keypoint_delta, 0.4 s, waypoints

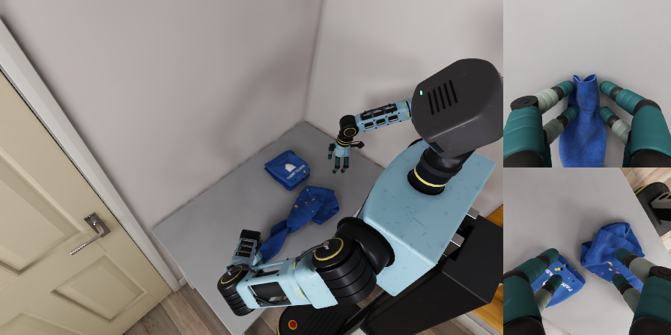R 365 934 810, 0 100 0, 6 0 -100, 66, tips 19 -41 131, 19 41 131, -19 41 131, -19 -41 131. L -20 1131 435, 0 100 0, -70 0 71, 29, tips 19 22 131, 19 -23 131, -19 -20 130, -19 23 131. Base. Camera 1146, -1 76 65, 100 2 0

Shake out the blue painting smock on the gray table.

R500500500499499504500500495t500500500i500501500m500500500r500500500 L500502499520500479480500520t500482495i500524492m500520493r500476492
